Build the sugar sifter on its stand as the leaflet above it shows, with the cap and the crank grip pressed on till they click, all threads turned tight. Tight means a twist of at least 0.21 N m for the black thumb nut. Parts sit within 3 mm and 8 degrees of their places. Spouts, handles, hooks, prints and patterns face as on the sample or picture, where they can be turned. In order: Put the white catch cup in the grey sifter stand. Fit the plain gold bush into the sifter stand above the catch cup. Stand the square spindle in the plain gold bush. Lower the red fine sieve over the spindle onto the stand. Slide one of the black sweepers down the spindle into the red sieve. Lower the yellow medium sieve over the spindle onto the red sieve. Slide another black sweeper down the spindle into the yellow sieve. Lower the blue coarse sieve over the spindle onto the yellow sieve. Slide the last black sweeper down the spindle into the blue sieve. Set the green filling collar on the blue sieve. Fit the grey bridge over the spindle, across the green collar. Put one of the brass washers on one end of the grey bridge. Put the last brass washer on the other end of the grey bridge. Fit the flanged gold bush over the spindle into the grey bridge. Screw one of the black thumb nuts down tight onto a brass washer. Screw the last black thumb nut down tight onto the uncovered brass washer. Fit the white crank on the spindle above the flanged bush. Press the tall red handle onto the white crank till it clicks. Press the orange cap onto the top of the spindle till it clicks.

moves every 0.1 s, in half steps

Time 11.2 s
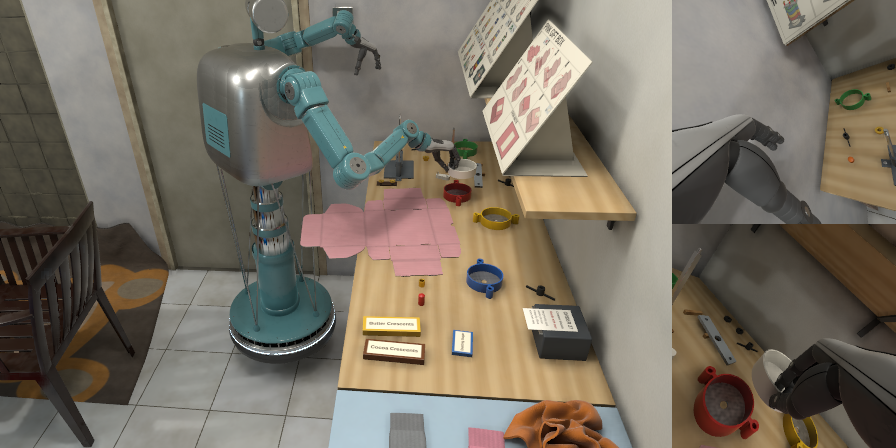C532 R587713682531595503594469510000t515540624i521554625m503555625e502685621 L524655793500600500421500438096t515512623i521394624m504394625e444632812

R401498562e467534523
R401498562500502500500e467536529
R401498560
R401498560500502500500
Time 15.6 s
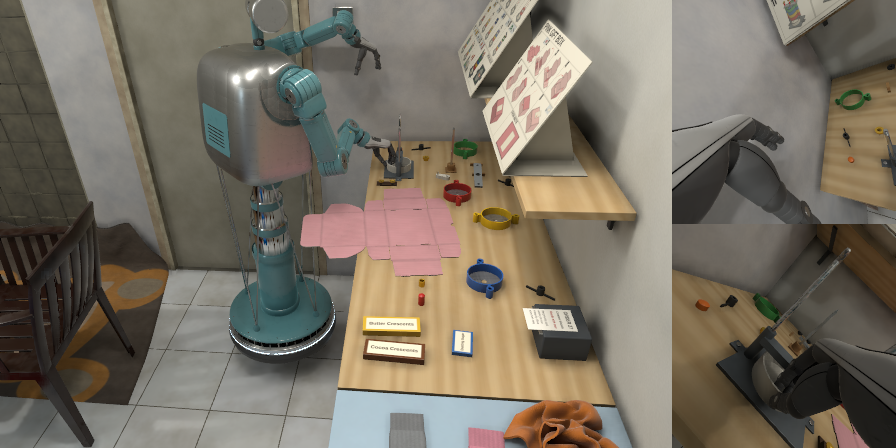C532 R540739749527596501596473503002t515539625i521555625m504556625e487702676 L524655793500600500421500438096t515512623i521394624m504394625e444632812

Rt500498500i500502500m500502500
Rt500498500i500502500m500503500
Rt500494500i500505500m500507500
R502500500t500488499i500510500m500515500
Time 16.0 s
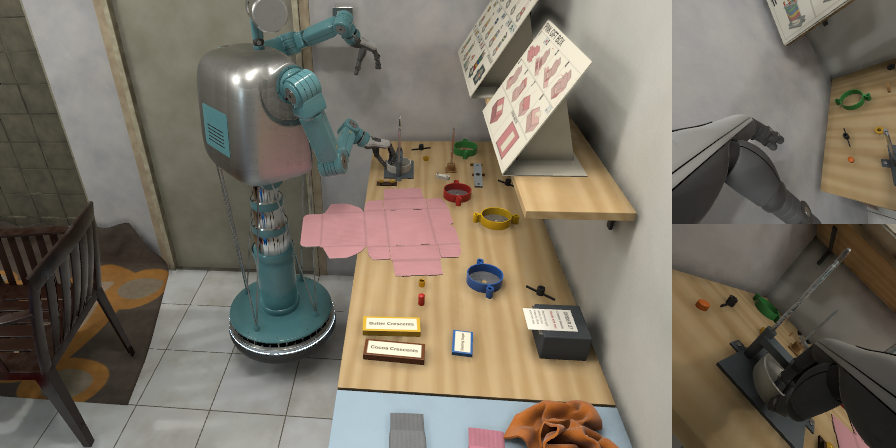C532 R540739749527596501596473503007t515536625i521558625m504556624e487702676 L523655793500600500421500438096t515512623i521394624m504394625e444632812

Ri500510500m500518501
Rt500494500m501519502
Rt500498500m501519502
Rm501518503
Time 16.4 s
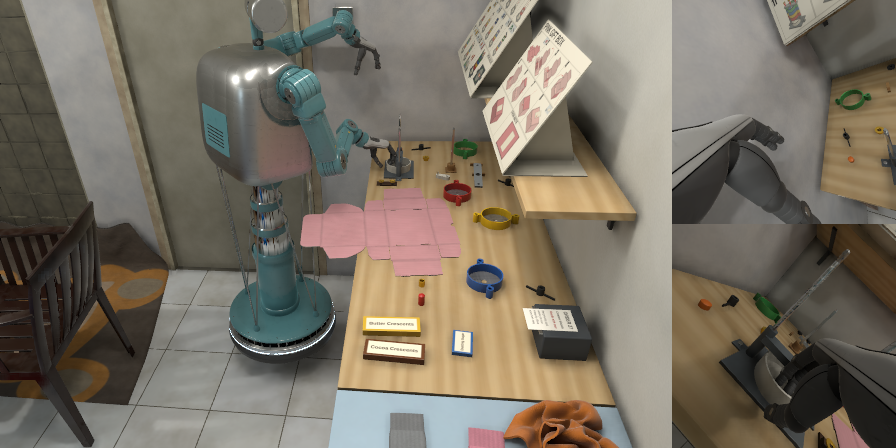C532 R539740749528596501596472503025t515526624i521568625m504563622e486702676 L523655793500600500421500438096t515512623i521394624m504394625e444632812

R512496501m500519503
R510484500m500519504
R508466498m500519504
R514440495500500502500m500518503e520494501
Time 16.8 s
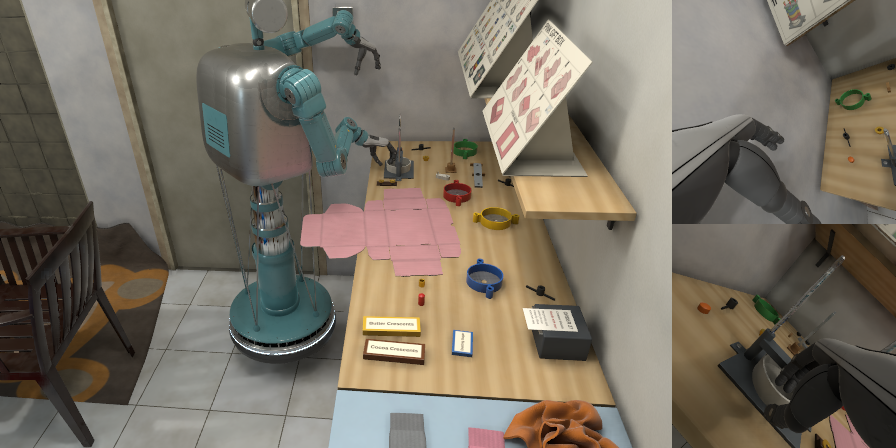C532 R538737749528596501596472503028t515526624i521568625m505569624e486702676 L523655793500600500421500438096t515512623i521394624m504394625e444632812

R526422491e530490503
R548420490500502504500m499503501e540486508
R569424487m499488499
R585426484500502504500m500485499
